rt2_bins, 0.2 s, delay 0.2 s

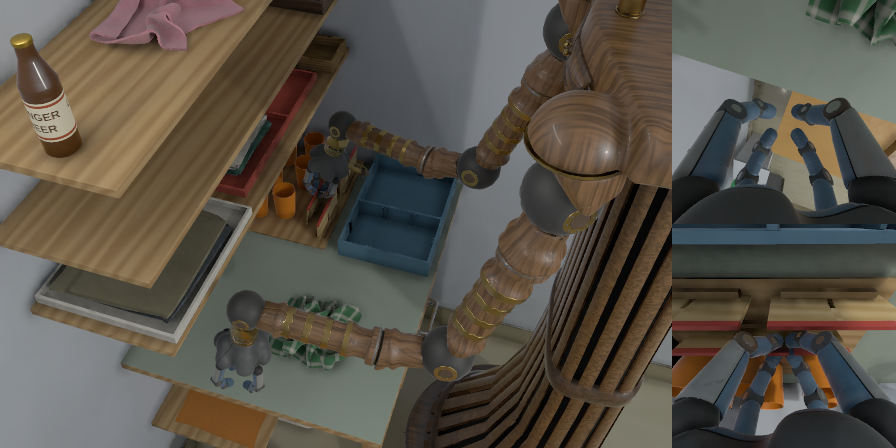R 693 -399 77, 28 -2 -96, 72 67 20, 12, tips 0 -15 180, 16 0 179, 0 17 180, -17 1 180. L 673 317 152, 18 -1 -98, -54 -84 -9, 37, tips 0 28 179, 28 0 179, 0 -28 179, -29 0 179. Base. Camera 206 1070 1594, 19 -65 -74, -96 -27 -2

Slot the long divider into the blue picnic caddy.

0 122 128 147 127 123 128 251 128 134 127 126 128 125 128 121 125 135 128 125 128 128 128 128 128 128 206 128 128 128 128 128 128 128 128 128 128 128 128 128 128 128
